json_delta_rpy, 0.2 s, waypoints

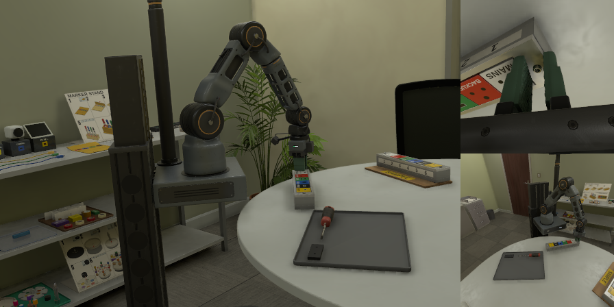R 410 150 62, 1 1 -100, 49 87 1, 16. Base. Camera 11 -1572 483, 8 98 -20, 99 -10 -7

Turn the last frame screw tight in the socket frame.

{"arm": {"position": {"x": -0.1, "y": 0.0, "z": 0.3}, "rotation": {"roll": 0.0, "pitch": 0.0, "yaw": -0.2}, "grip": 0.00}}
